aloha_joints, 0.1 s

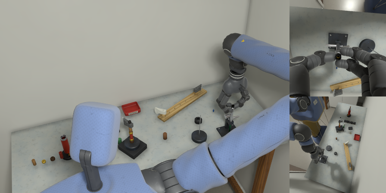R joints 16 122 -18 119 -76 27 24, 452 -682 150, 0 0 -100, 2 100 0, 1, tips 0 -15 159, 15 14 161, -15 5 158. Torso joints 542. Base. Camera -548 7 1211, 74 -21 -64, -32 -95 -5
[0.286, 2.123, -0.309, 2.070, -1.319, 0.464, 0.412, 0.01, 0.000, -0.015, 0.159, 0.015, 0.014, 0.161, -0.015, 0.005, 0.158, 0.542, 0.000, 0.000, 0.000]

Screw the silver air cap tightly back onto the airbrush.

[0.281, 2.136, -0.325, 2.065, -1.297, 0.470, 0.799, 0.00, 0.000, -0.009, 0.157, 0.015, 0.004, 0.156, -0.015, 0.005, 0.157, 0.543, 0.000, 0.000, 0.000]
